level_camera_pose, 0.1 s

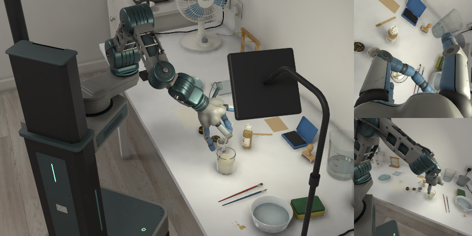R 170 1049 1360, 67 74 7, 11 -1 -99, 0, tips 0 -7 128, 97 0 156, 0 7 127, -98 0 156. Camera 1213, -1 59 81, 100 2 0
R542762590567574507511499401000t500500500i500500500m500500500r500500500

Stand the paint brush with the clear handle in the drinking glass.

R537764589567574507511500401000t500502498m500496496
